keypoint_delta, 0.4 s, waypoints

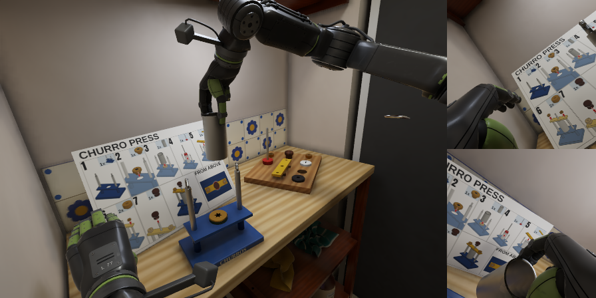R -28 94 507, -1 100 1, -50 -1 86, 46, tips 17 15 124, 23 77 125, 6 75 125, -10 43 56, -22 42 51. L -220 276 301, -45 64 63, 37 77 -52, 96, tips 15 12 123, 21 -106 124, 4 -106 125, -13 -107 122, -28 -104 102. Base. Camera 407, -3 32 95, 100 9 0

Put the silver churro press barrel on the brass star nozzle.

R487487434492499511506499486t501526494i498484497m500490497r500500500l501499501 L500500500m500500500 B500500500
